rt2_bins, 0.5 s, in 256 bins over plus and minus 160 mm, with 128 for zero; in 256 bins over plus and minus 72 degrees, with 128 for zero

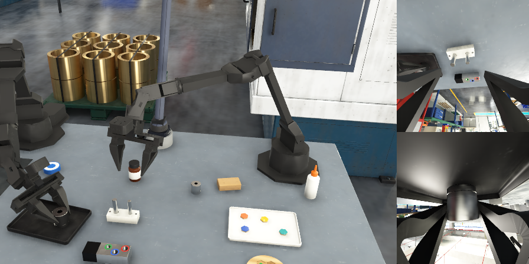R 484 -138 33, 29 81 -51, -94 34 1, 39. L 387 26 140, 43 -6 -90, 17 99 1, 66. Camera 1200 336 724, -87 -14 -48, -17 98 3

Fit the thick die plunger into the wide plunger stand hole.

0 125 126 123 126 131 128 0 128 128 128 128 128 128 1
